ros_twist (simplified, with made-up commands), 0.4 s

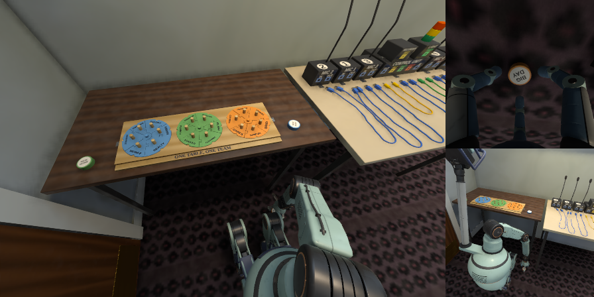R 248 -254 45, -1 0 -100, -33 -94 1, 70, tips 0 -43 147, 37 22 147, -37 21 147. Base. Head -12 56. Camera 92 195 1253, 55 -12 -83, -21 -98 0

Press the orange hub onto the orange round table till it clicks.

twist: {linear: {x: 0.000, y: 0.000, z: -0.045}, angular: {x: 0.00, y: 0.00, z: 0.00}}
gripper: {position: 0.053}
thumb: {thumb_x: 0.000, thumb_y: 0.016, thumb_z: 0.000}
index: {index_x: -0.012, index_y: -0.007, index_z: 0.000}
middle: {middle_x: 0.013, middle_y: -0.007, middle_z: 0.000}
cmd_vel: {linear: {x: 0.000, y: 0.000}, angular: {z: 0.000}}
head: {pan: 0.00, tilt: 0.00}
